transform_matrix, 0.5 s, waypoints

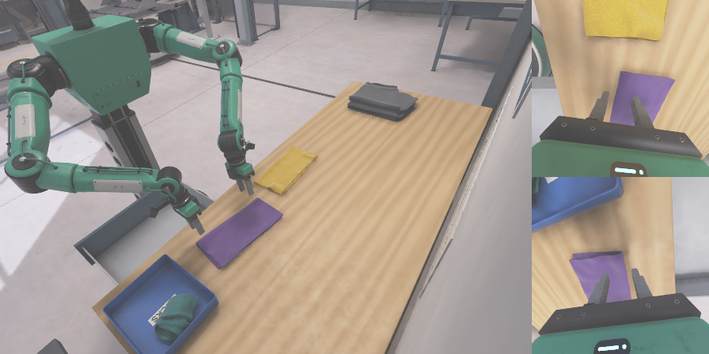R 706 -184 875, 20 3 -98, -98 8 -20, 42. L 725 51 875, 20 -5 -98, 98 -8 21, 42. Base. Camera 1348 -468 1646, -52 53 -67, 77 63 -10
right matrix: -0.078 -0.976 0.203 0.706 -0.996 0.085 0.025 -0.184 -0.042 -0.200 -0.979 0.875; gripper: 0.042
left matrix: 0.088 0.975 0.202 0.725 0.996 -0.080 -0.049 0.051 -0.032 0.205 -0.978 0.875; gripper: 0.042
base: 0.000 0.000 0.000

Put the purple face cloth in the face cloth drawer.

right matrix: -0.083 -0.991 0.108 0.716 -0.996 0.087 0.031 -0.183 -0.041 -0.105 -0.994 0.828; gripper: 0.040
left matrix: 0.094 0.990 0.106 0.736 0.995 -0.089 -0.046 0.058 -0.036 0.110 -0.993 0.829; gripper: 0.039
